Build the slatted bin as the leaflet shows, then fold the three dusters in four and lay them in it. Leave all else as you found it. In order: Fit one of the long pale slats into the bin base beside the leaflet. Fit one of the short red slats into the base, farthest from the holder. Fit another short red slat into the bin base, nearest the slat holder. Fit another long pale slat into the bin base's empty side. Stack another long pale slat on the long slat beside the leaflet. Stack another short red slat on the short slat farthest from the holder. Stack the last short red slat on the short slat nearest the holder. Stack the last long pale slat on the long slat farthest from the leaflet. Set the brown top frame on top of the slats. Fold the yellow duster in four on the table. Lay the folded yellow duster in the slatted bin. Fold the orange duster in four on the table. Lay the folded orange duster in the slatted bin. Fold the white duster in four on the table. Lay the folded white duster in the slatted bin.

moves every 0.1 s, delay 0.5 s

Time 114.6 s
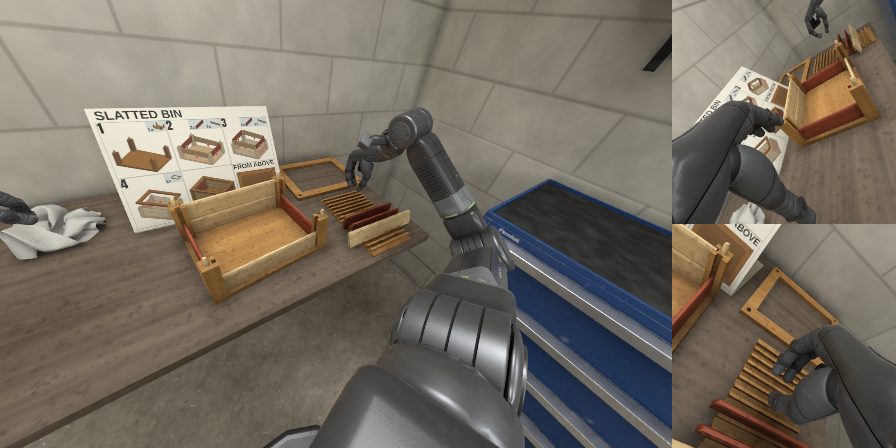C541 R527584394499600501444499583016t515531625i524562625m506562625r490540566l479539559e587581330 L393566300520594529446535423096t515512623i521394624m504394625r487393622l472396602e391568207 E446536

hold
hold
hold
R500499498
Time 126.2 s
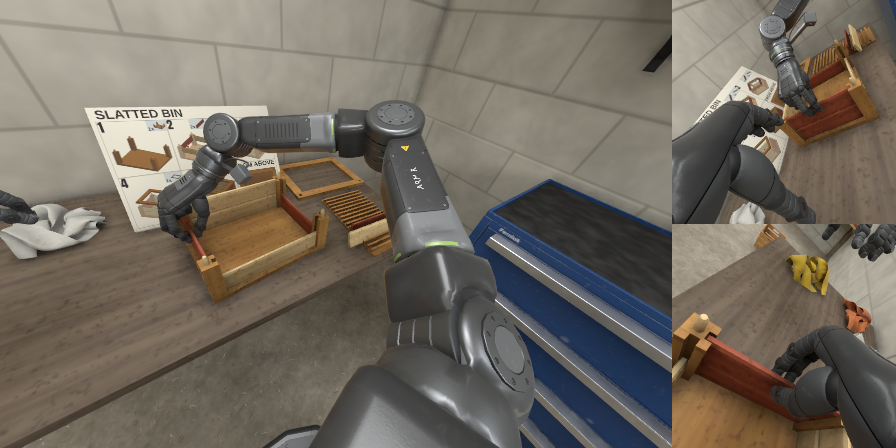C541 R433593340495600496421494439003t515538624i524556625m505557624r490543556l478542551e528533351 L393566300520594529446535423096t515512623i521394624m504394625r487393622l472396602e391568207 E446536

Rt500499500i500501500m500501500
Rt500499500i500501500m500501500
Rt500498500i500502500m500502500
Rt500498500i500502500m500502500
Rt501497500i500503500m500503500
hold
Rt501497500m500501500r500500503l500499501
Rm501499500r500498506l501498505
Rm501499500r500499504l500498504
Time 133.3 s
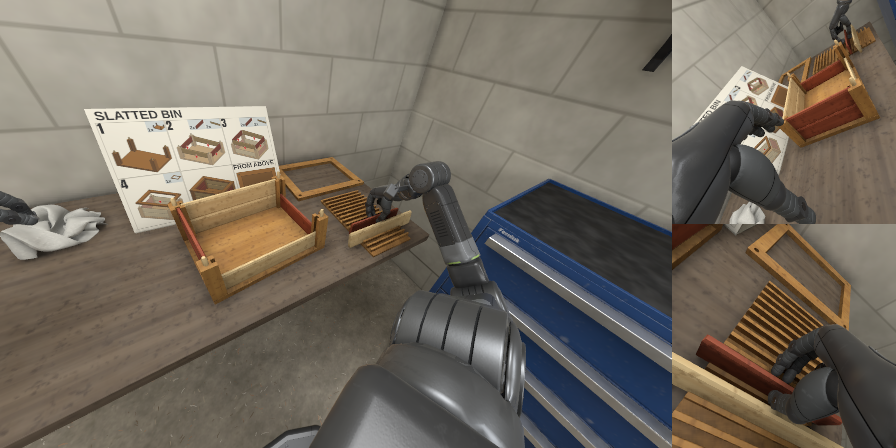C541 R544607389500600500445500583015t515532625i524562625m506561625r490540566l479539559e589601313 L392566300520594529446535423096t515512623i521394624m504394625r487393622l472396602e391568207 E446536

Rt500503499i500498499m500499500
Rt501512495i498495497m500496497r500500498l500501499
Rt502521491i498491495m499493495r500500497l501501498
Rt503524490i498489496m499490495l501501497
Rt503522491i498489496r500500497
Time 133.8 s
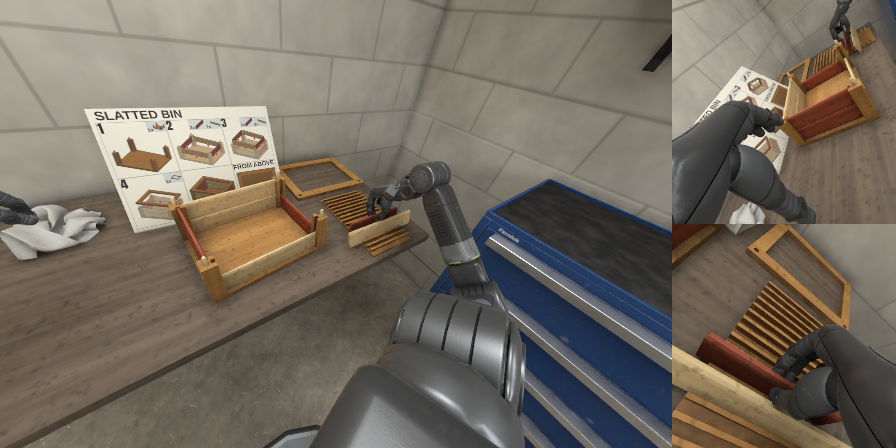C541 R544607389500600500445500583007t515536625i524557626m506557625r490540566l479539559e589601313 L392566300520594529446535423096t515512623i521394624m504394625r487393622l472396602e391568207 E446536

Rr500500497l500500498
Rr500500497l500500498
Rr500500497l500500498
hold
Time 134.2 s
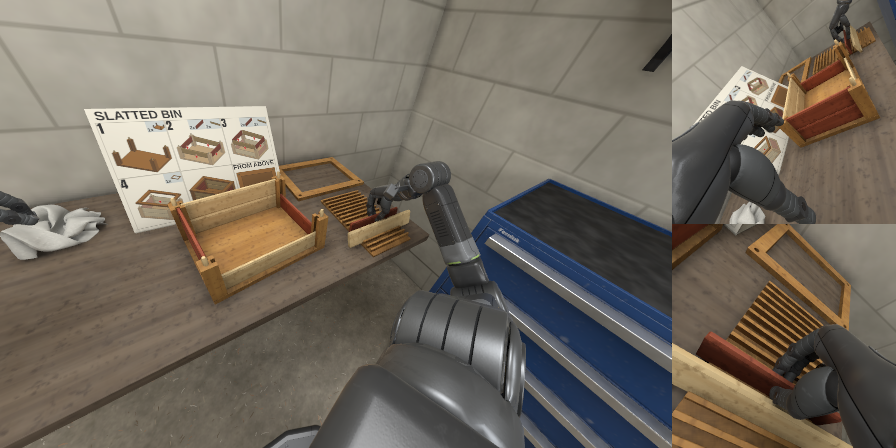C541 R544607389500600500445500583004t515538624i524556625m506557625r490541564l479539558e589601313 L392566300520594529446535423096t515512623i521394624m504394625r487393622l472396602e391568207 E446536

Rr500501497l500501498
R500495499
R500491499
R500479499i497488495r499501498l500501498
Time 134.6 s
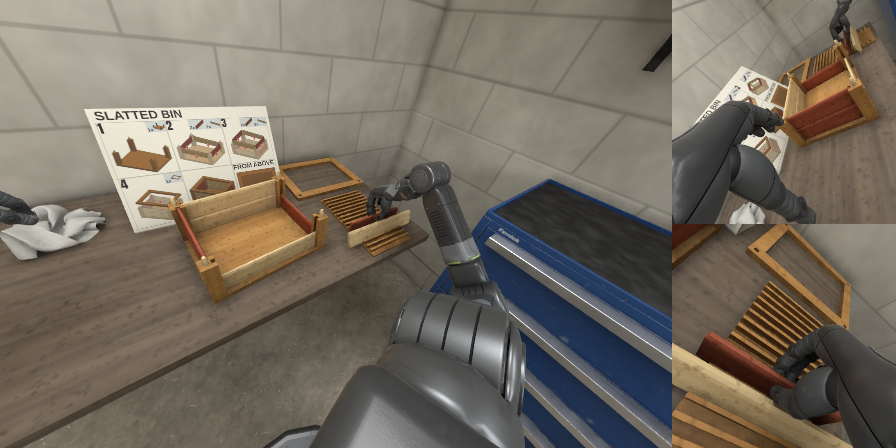C541 R544607389500600500445500583004t515538624i524556625m506557625r490540561l479540555e589601313 L392566300520594529446535423096t515512623i521394624m504394625r487393622l472396602e391568207 E446536

R500468499
R499455498
R497448498
R495443498
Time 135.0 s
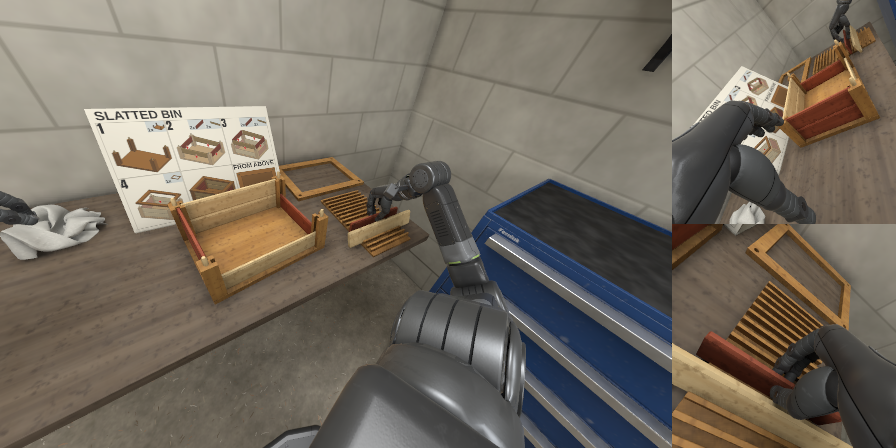C541 R544606389500600500445500583004t515538624i524556625m506557625r490541557l479541552e589601313 L392566300520594529446535423096t515512623i521394624m504394625r487393622l472396602e391568207 E446536

R492444498500499500500
R487454498500494500500
R481468497500488500500
R478483497499483501500
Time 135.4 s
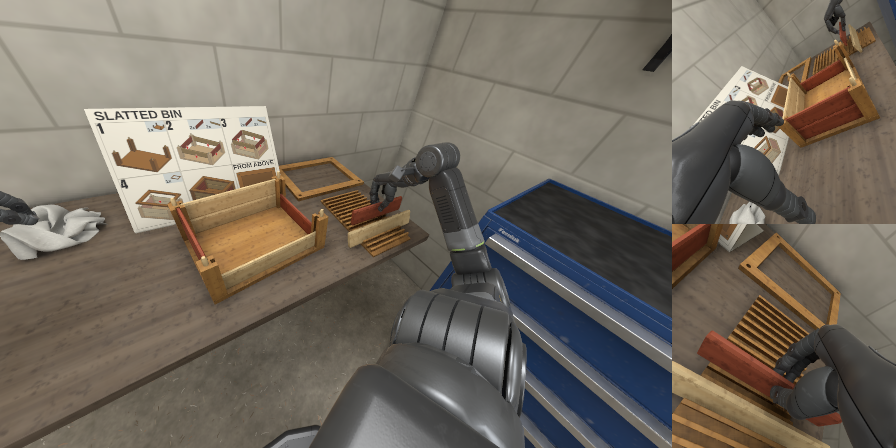C541 R544591389500600500445500583004t515538624i523556625m506556625r490542556l478542551e589594320 L392566300520594529446535423096t515512623i521394624m504394625r487393622l472396602e391568207 E446536

R477493496499481501500
R476498496499480501500
R476498497500480501500
R476498497500480501500
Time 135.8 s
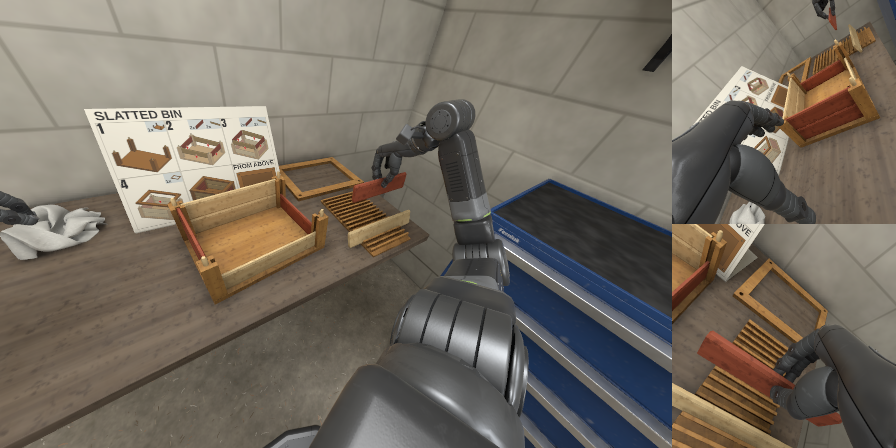C541 R539573389500600500438500579004t515538624i523556625m506556625r490542556l478542551e587582330 L392566300520594529446535423096t515512623i521394624m504394625r487393622l472396602e391568207 E446536

R477498497500480501500
R477499497500480501500
R477499496500480501500
R477498496500480501500
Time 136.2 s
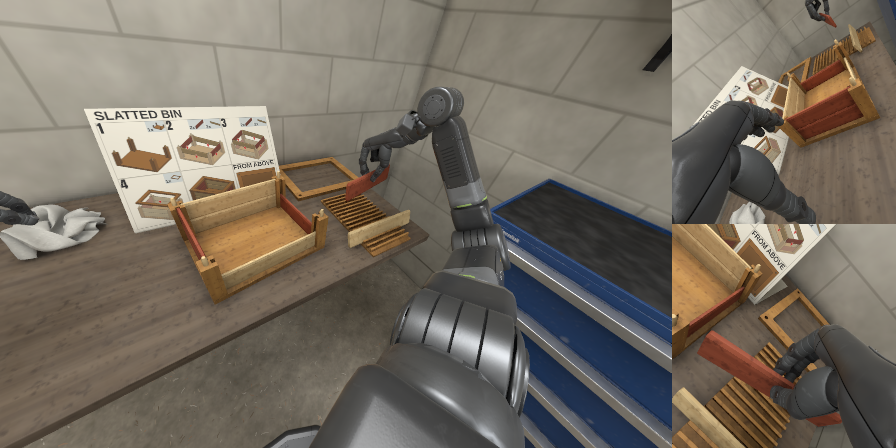C541 R529572388499600498420500560004t515538624i523556625m506556625r490542556l478542551e585576333 L393566300520594529446535423096t515512623i521394624m504394625r487393622l472396602e391568207 E446536

R476498497499480501500
R476498497499481501500
R476499497500481501500
R477498496500480501500
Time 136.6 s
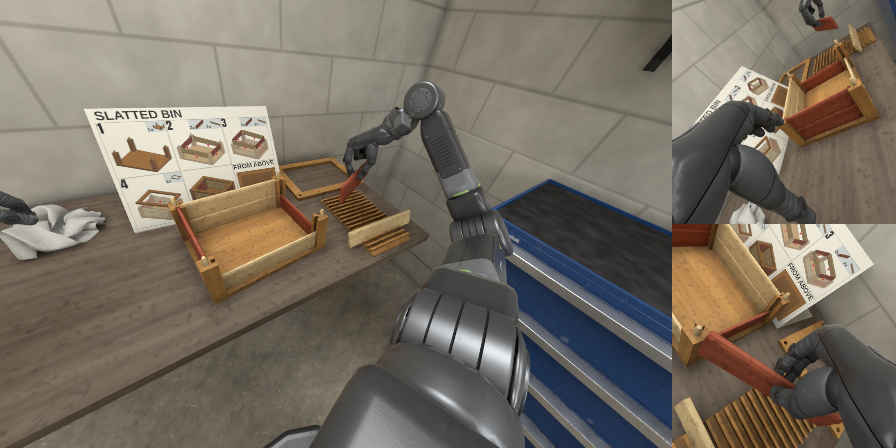C541 R520572387499600498406500535004t515538624i523556625m506556625r490542556l478542551e583570336 L393566300520594529446535423096t515512623i521394624m504394625r487393622l472396602e391568207 E446536

R477498496500480501500
R477498496499480501500t502522491r500501500
R477499497499480501500e481469509
R477499497499480501500
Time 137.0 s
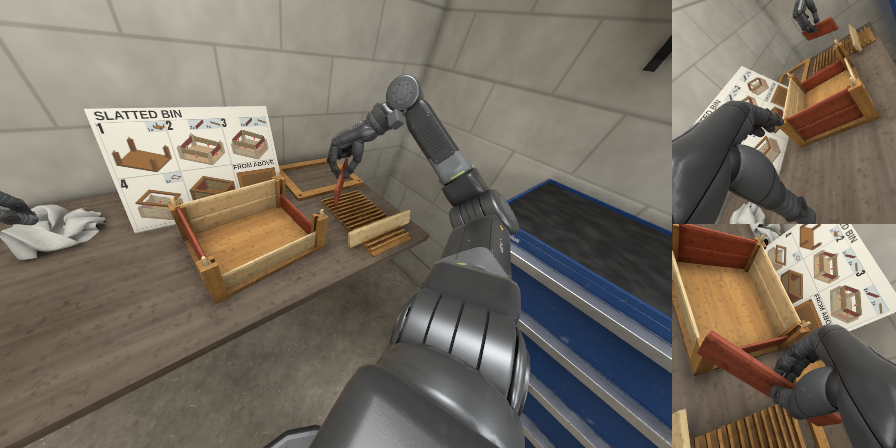C541 R510572386499600496400499509004t515538624i523556625m506556625r490542556l478542551e581560340 L393566300520594529446535423096t515512623i521394624m504394625r487393622l472396602e391568207 E446536

R476499497500480501500
R476497497500480501500
R476498496500480501500
R476498496500480501500
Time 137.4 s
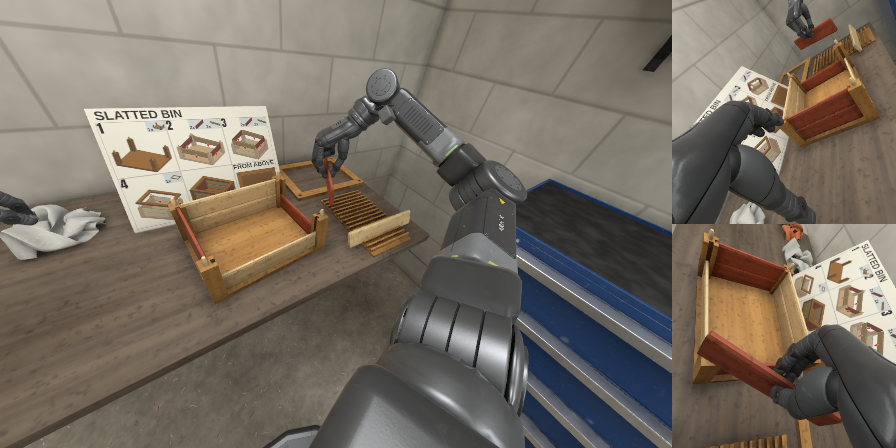C541 R501571385499600495402498481004t515538624i523556625m506556625r490542556l478542551e575547343 L393566300520594529446535423096t515512623i521394624m504394625r487393622l472396602e391568207 E446536

R477499496500481501500
R482505497500485501500
R489512497500490501500
R496515498
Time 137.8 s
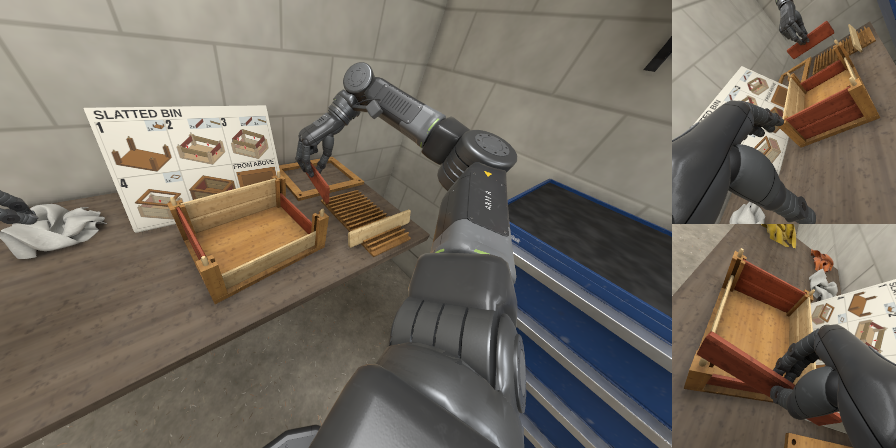C541 R492571385500600494411497455004t515538624i523556625m506556625r490543556l478542551e564536346 L393566300520594529446535423096t515512623i521394624m504394625r487393622l472396602e391568207 E446536

R499512499500499500500
R501507499
hold
hold
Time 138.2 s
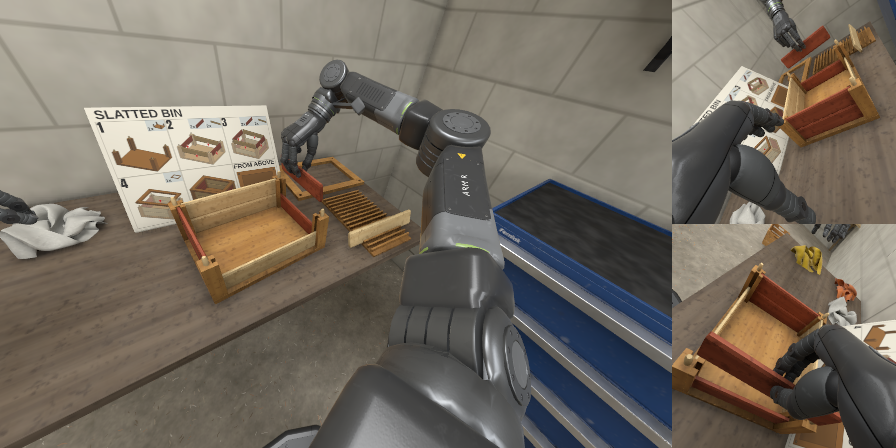C541 R484574384500600494422496437004t515538624i523556625m506556625r490543556l478542551e553533349 L393566300520594529446535423096t515512623i521394624m504394625r487393622l472396602e391568207 E446536

R500498498
hold
hold
hold
